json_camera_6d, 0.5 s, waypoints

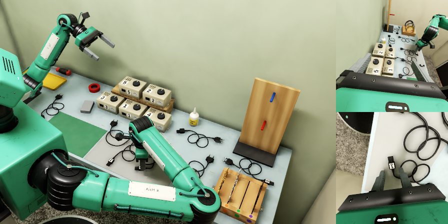R -103 211 1290, -2 74 67, -4 -67 74, 38. L -285 -272 1393, 78 62 3, -46 61 -65, 110. Base. Camera 1069, 2 -74 -67
{"right": {"position": [-0.103, 0.211, 1.290], "rotation": [-0.999, 0.010, -0.043, -0.039, -0.669, 0.742], "gripper": 0.038}, "left": {"position": [-0.285, -0.272, 1.393], "rotation": [0.420, -0.497, -0.759, -0.459, 0.606, -0.650], "gripper": 0.110}, "base": [0.000, 0.000, 0.000]}

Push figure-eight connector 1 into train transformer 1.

{"right": {"position": [-0.106, 0.231, 1.311], "rotation": [-0.999, 0.009, -0.044, -0.039, -0.668, 0.743], "gripper": 0.028}, "left": {"position": [-0.285, -0.272, 1.393], "rotation": [0.420, -0.496, -0.760, -0.459, 0.606, -0.649], "gripper": 0.110}, "base": [0.000, 0.000, -0.001]}
